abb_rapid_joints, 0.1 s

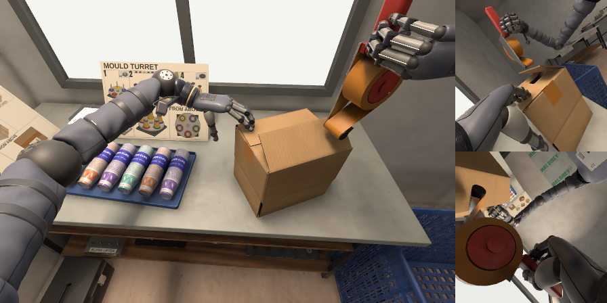R joints 43 51 0 110 114 -65 -128, 533 -235 1264, 87 48 9, -45 87 -21, 16, tips 16 31 124, 22 63 126, 5 62 125, -12 60 121, -26 58 110. L joints 72 24 -66 60 130 -72 -71, 595 20 991, -11 -46 -88, 7 88 -47, 96, tips 15 10 124, 21 -104 125, 4 -104 125, -13 -105 122, -28 -102 103. Torso joints 678. Base. Head 4 46. Camera 129 4 1391, 70 4 -72, 6 -100 0
T_ROB_R: MoveAbsJ [43.1,51.2,-0.2,109.5,114.3,-64.9,-127.9], vmax, fine, tool0;
T_ROB_R: g_MoveTo 16.0;
T_ROB_R: Set_thumb [15.6,31.4,124.1];
T_ROB_R: Set_index [22.0,63.2,126.2];
T_ROB_R: Set_middle [5.4,61.6,124.9];
T_ROB_R: Set_ring [-11.9,60.5,120.8];
T_ROB_R: Set_little [-26.3,58.4,109.6];
T_ROB_L: MoveAbsJ [72.0,24.4,-66.2,59.9,129.7,-71.8,-71.3], vmax, fine, tool0;
T_ROB_L: g_MoveTo 96.0;
T_ROB_L: Set_thumb [14.9,10.5,123.6];
T_ROB_L: Set_index [21.0,-103.6,124.6];
T_ROB_L: Set_middle [3.9,-104.4,125.2];
T_ROB_L: Set_ring [-12.7,-104.8,122.0];
T_ROB_L: Set_little [-28.1,-102.4,103.3];
Set_torso [678.1];
Set_base [0.0,0.0,0.0];
Set_head [3.5,45.8];

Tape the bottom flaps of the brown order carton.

T_ROB_R: MoveAbsJ [40.8,49.9,-0.5,109.4,113.0,-64.3,-130.2], vmax, fine, tool0;
T_ROB_R: g_MoveTo 0.7;
T_ROB_R: Set_thumb [6.6,58.6,112.4];
T_ROB_R: Set_index [21.0,47.2,120.1];
T_ROB_R: Set_middle [5.4,50.7,120.0];
T_ROB_R: Set_ring [-12.5,57.7,119.5];
T_ROB_R: Set_little [-25.4,56.9,109.2];
T_ROB_L: MoveAbsJ [72.3,24.0,-67.6,59.1,128.3,-72.1,-70.4], vmax, fine, tool0;
T_ROB_L: g_MoveTo 84.9;
T_ROB_L: Set_thumb [14.6,10.4,123.5];
T_ROB_L: Set_middle [3.9,-81.9,126.9];
T_ROB_L: Set_ring [-12.7,-104.7,122.0];
T_ROB_L: Set_little [-27.8,-103.5,102.9];
